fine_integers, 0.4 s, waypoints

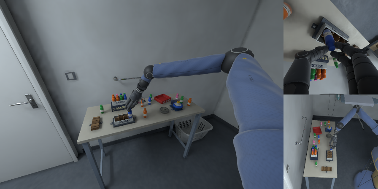R 811 -160 139, 22 40 -89, -54 81 23, 9, tips 0 -17 176, 15 19 178, -15 10 176. Base. Head -19 26. Camera 143 -36 599, 85 -29 -44, -33 -94 0
81081,-15997,13938,-7454,26714,4841,908,0,-1705,17578,1517,1924,17831,-1517,984,17578,0,0,0,-3339,4533

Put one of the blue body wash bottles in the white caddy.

81049,-16057,10526,-7450,26701,4836,0,0,-1257,17423,1517,1217,17579,-1517,1030,17591,1,-1,1,-3337,4536
